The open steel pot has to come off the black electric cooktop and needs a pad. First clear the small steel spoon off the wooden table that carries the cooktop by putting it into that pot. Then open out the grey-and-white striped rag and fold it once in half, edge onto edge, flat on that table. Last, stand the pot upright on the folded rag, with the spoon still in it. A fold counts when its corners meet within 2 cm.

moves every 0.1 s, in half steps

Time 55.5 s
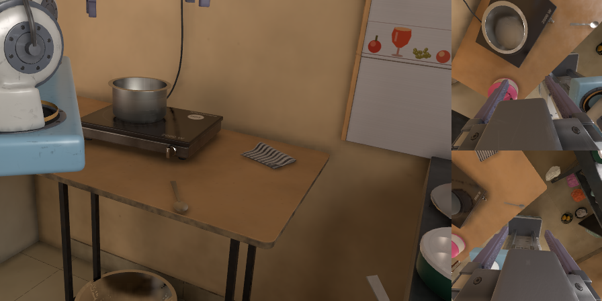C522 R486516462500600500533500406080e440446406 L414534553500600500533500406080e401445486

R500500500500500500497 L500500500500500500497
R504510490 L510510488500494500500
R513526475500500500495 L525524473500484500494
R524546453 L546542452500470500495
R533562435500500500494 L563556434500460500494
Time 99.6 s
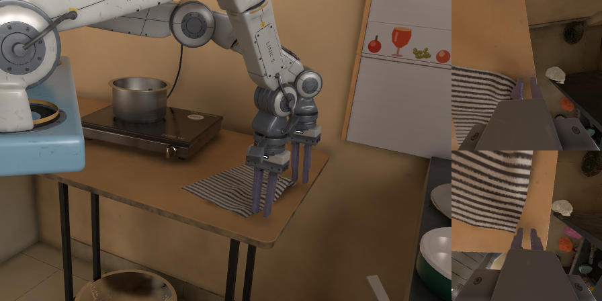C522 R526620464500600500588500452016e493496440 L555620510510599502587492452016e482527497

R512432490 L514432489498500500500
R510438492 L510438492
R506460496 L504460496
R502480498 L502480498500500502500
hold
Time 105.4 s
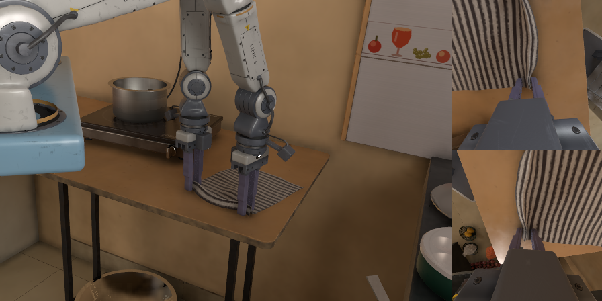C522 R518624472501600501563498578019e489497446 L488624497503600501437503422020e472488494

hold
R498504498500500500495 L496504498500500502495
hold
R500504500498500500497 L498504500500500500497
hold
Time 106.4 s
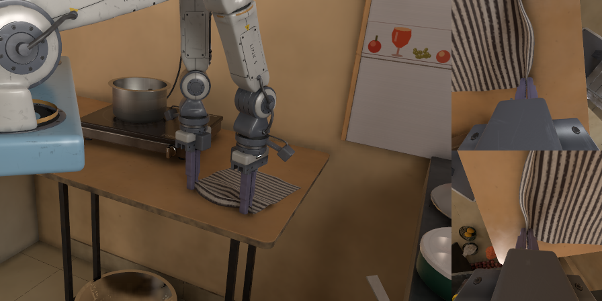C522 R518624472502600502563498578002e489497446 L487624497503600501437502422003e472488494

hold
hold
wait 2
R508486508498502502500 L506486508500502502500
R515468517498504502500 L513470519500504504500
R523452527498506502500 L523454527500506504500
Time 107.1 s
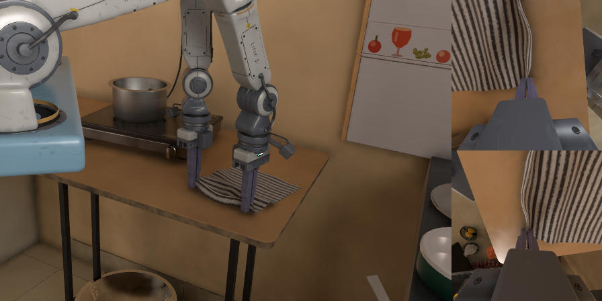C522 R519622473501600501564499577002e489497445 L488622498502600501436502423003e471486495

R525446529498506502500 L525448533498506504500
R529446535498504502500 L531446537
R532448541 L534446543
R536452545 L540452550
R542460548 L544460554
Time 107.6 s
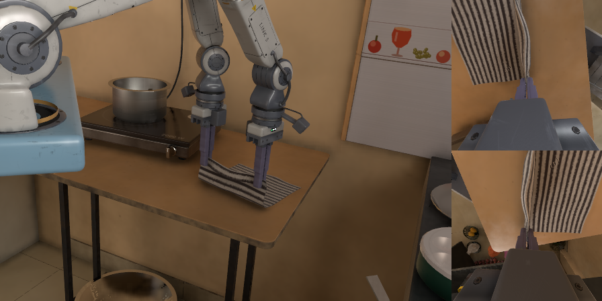C522 R526610481500600500566500575002e487495446 L495610506500600500434500425003e466480499

R544476552 L548476558
R546494554 L550494560
R544518554 L548516560
R542532550 L544532558
R536540543 L538540550502500500500
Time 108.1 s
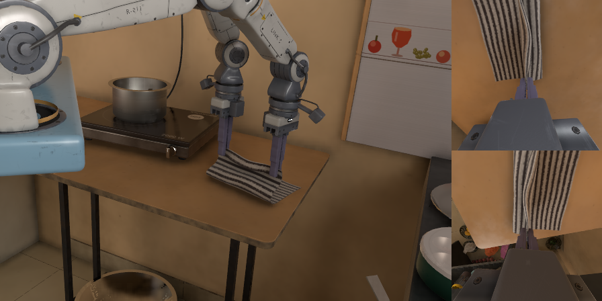C522 R536610492500600499566501575002e490508449 L506610519500600499434499425003e467485506

R533540537502500498500 L532540541
R527538531504500496500 L527538533
R523536527504500494500 L523536527
R519534523504500494500 L519534523
R517532519504500494500 L515532519
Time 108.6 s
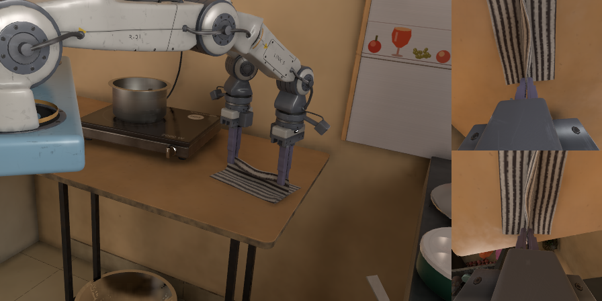C522 R541618499502600501566498575002e491525451 L512618526500600500434500425003e471495510

R512522512504500496500 L510522512
R506512506
hold
hold
hold
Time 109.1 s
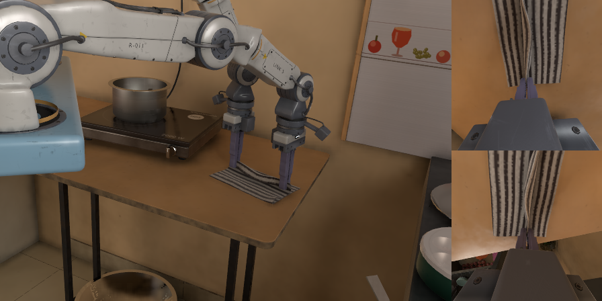C522 R543621500504600503566495575002e491530451 L513621528500600500434500425003e472498511

R500500500500500500513 L500500500500500500513
hold
hold
hold
R502500502 L502500502
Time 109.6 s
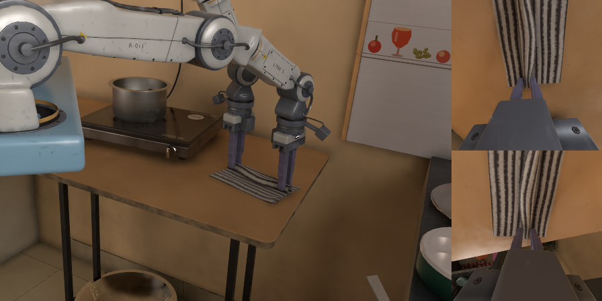C522 R543621500504600503566495575015e491530451 L513621528500600500434500425016e472498511

R512500512506500494500 L512500512
R521500525510500488500 L521500525
R529500535515500485500 L529502535
R533502537517500483500 L531502537
R533500537519500483500 L533500537
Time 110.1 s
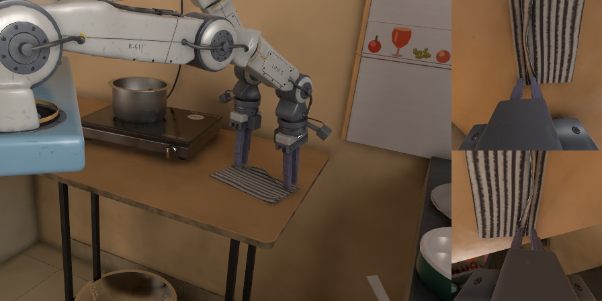C522 R548621506513598512565483574015e491531452 L518621534500600500434500425016e473502514

R533492537517500483500 L531492535
R527466531513500486500 L527466531
R521438523506502492500 L519436525500500500506
R510410498504508498500 L507402518500498498500
R497396472502516504500 L494384510502496496510
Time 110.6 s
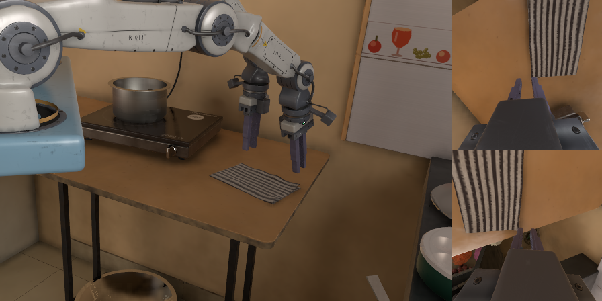C522 R553610510520596518565473571015e491524452 L523610540500600500435500424032e472501515

R486396443500526508500 L480374503502492494500
R477400423498532512500 L468372499504490492510
R472408409497536514500 L456380500504490492500
R468412403497538514505 L444388502504490492503
R466422397497540514500 L428406507502488492500
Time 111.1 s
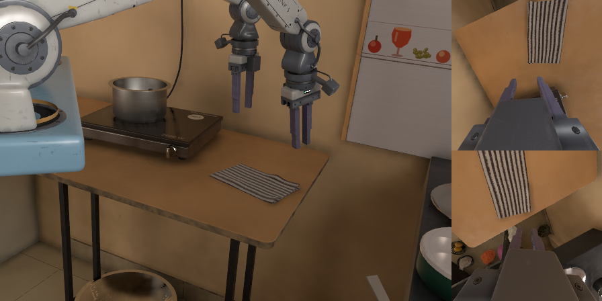C522 R548589493516598514583479552020e489494444 L514583540507600504440507420045e459477512

R464432394496538512507 L409422512504488492500
R466444395496536512500 L391448518504488492500
R466452397496534512506 L379468523506488494500
R468460399496534510500 L373484527506488494500
R468466401496532510506 L371492529506488494500
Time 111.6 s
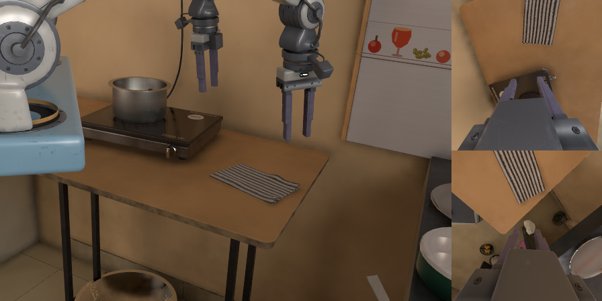C522 R540578470511599508595487529039e483475432 L490574545512599508449513415045e441460509

R468468401496530508500 L369494531508488496500
R470470401496530510507 L369496531508488496500
R470468401496530510500 L369496531510490498500
R468468403496532510506 L369496529510490498500
R468470403496532508500 L369496529510488500500
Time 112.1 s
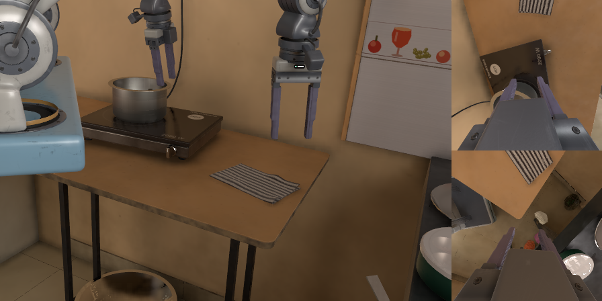C522 R533571449506600503600494506052e478464420 L461573552514598516456521412045e425453508

R468470403496532508505 L371496529510488500500
R470470403496530508500 L373496529512488502500
R472470407496528508503 L379496529512490502500
R477476423498524506500 L397496524510490504500
R480482441498518506500 L421498519508492504500
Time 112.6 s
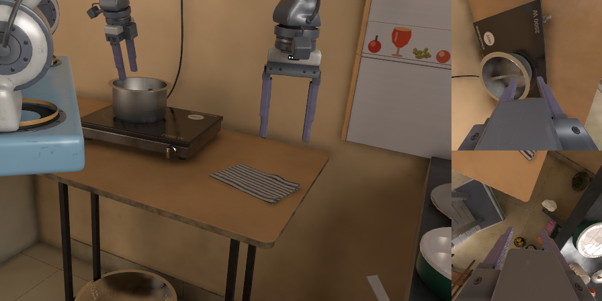C522 R527565430501600501599499485060e472457410 L436572558512596524464527411045e412449507

R489490466 L454498510
L478498507
hold
hold
hold
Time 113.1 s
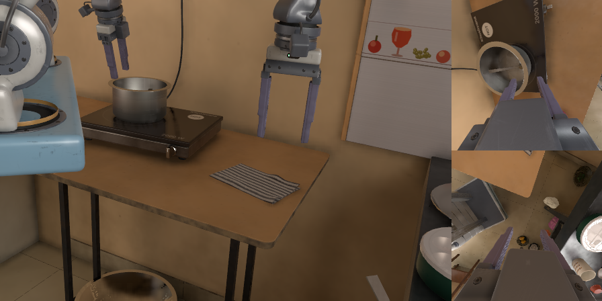C522 R526564426500600500598500482060e471456408 L431572559510596526464528411045e410449506

hold
L502522506
L503542514
L505562520
L505568524500498500500
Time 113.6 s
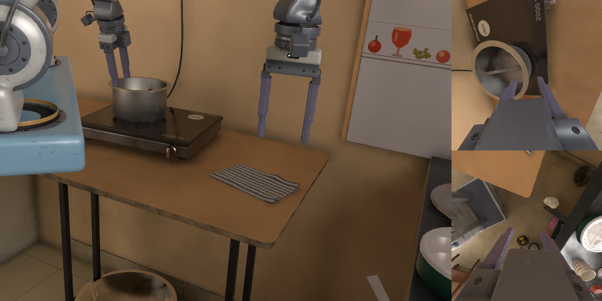C522 R526564427500600500598500482060e471456408 L432579562510596526464528411045e413452513

R498500500 L507570522
L507568520
L505560516
L505548514
L504530508
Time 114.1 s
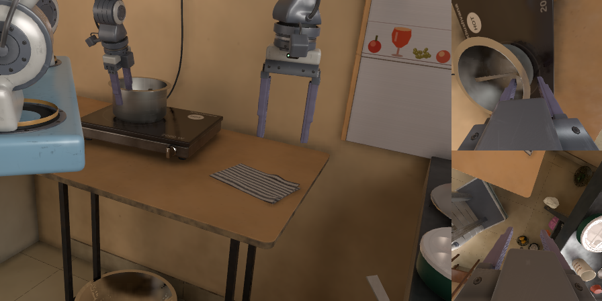C522 R526564427500600500598500482060e470456408 L433593566510596526465528410045e419461528

hold
L500504500
hold
hold
L500500500500500500460
L500498500500500500460
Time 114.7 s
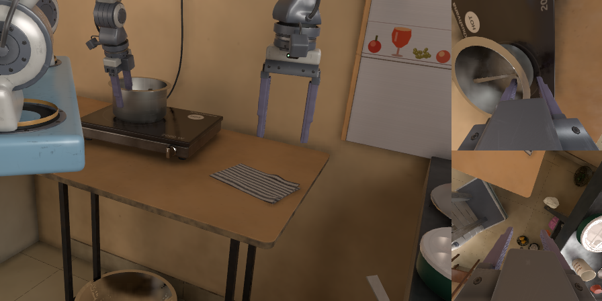C522 R526564427500600500598500482060e471456408 L434594566510596526465528411027e419462529

L500498500500500500473
hold
hold
hold
L502476498
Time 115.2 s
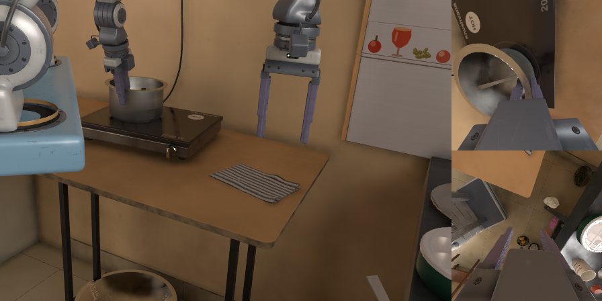C522 R526564427500600500598500482060e471456408 L434594566510596526465528410016e419462529

L510454492500504500500
L535446473500514500500
L562456452502526498500
L585474433502536498500
L597486422502540498500
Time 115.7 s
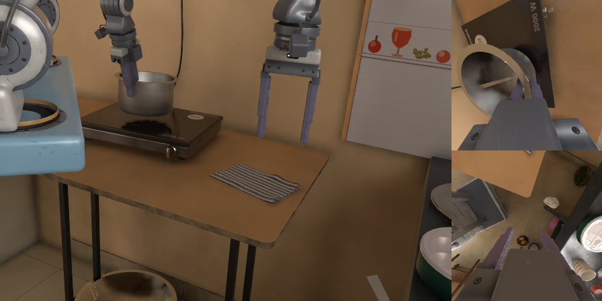C522 R526564427500600500598500482060e471456408 L442585559513596524454527416016e421456519

L605494418500542498500
L610498414500542498500
R500500500500502500500 L612498414500542498500
L612498414500542498500
L610498414500542498500
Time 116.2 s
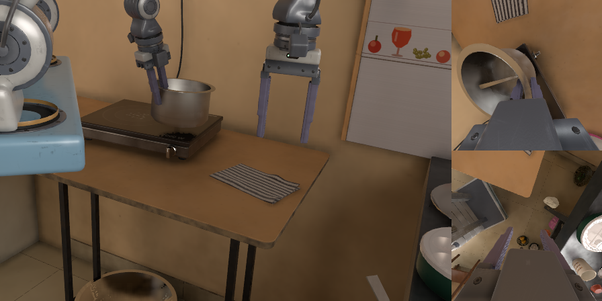C522 R526564427500600500598500481060e470456408 L465585541520596518430527434016e431456510

L610498412502542498500
L610500414502542498500
L610504414502542498500
L609514416502540498500
L607528418500536498500
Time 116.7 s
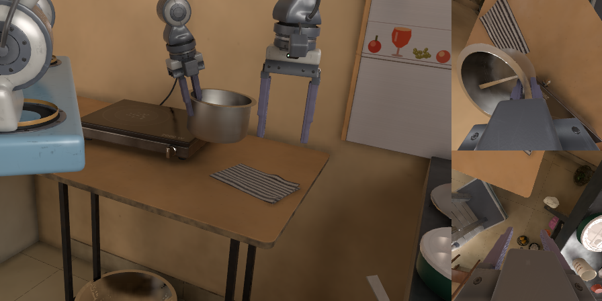C522 R526564427500600500598500481060e471456408 L488586522524596512413527459016e443459501

L605544424500532498500
L599556430500528498500
L580566445500522496500
L558570460500514496500
L531566479500508496500
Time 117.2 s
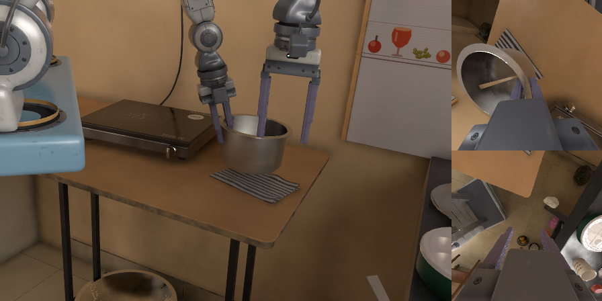C522 R526564427500600500598500481060e471456408 L507598508526596506407527477016e459471497

L514558491
L504544498
L502532500
L500518500
L500508500500500500500
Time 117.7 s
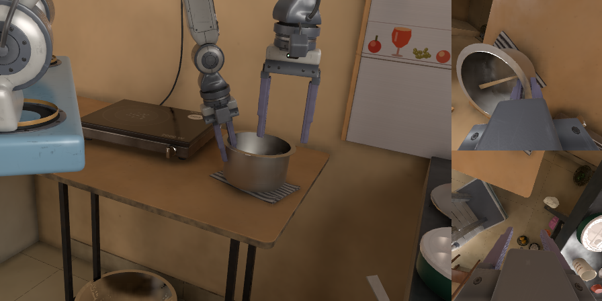C522 R526564427500600500598500481060e471456408 L509608507528596506407529479016e465478497

hold
hold
hold
L500498500500500500500
hold
